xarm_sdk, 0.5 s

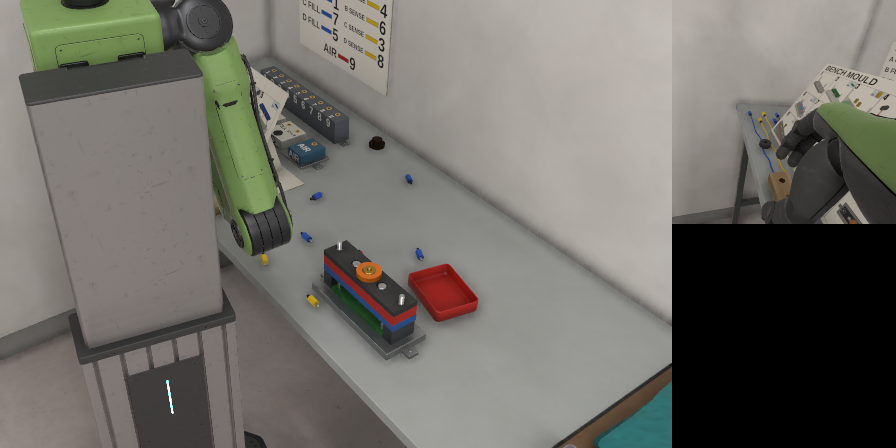R 365 -160 154, 42 28 -86, 88 -35 32, 47, tips 15 15 124, 23 78 126, 6 78 126, -10 40 66. Base. Camera -1111 124 1085, 72 -34 -60, -41 -91 2
arm.set_servo_cartesian([365.2, -159.8, 153.7, 159.9, -23.3, 76.2])
arm.set_gripper_position(420)
arm.move_thumb(15.0, 15.4, 124.2)
arm.move_index(23.4, 77.8, 125.8)
arm.move_middle(5.9, 77.8, 125.7)
arm.move_ring(-9.9, 40.2, 66.2)
base.move(0.0, 0.0, 0.0)

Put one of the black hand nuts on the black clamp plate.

arm.set_servo_cartesian([490.3, -170.5, 142.5, 169.0, -12.3, 76.4])
arm.set_gripper_position(418)
arm.move_thumb(15.2, 15.6, 124.5)
arm.move_index(23.4, 78.0, 125.8)
arm.move_middle(5.9, 78.0, 125.8)
arm.move_ring(-9.9, 40.2, 66.3)
